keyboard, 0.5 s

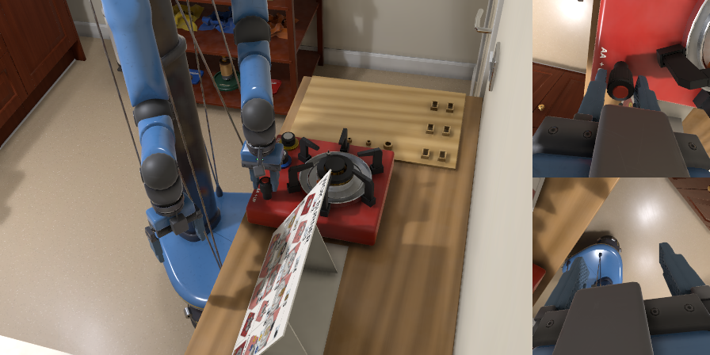R -286 1113 893, 1 100 -5, -84 -2 -55, 94. L -94 1142 1096, 0 100 0, 97 0 -23, 38. Base. Camera 1259, -6 71 70, 100 8 0

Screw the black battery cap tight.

L> w1 q3 x38
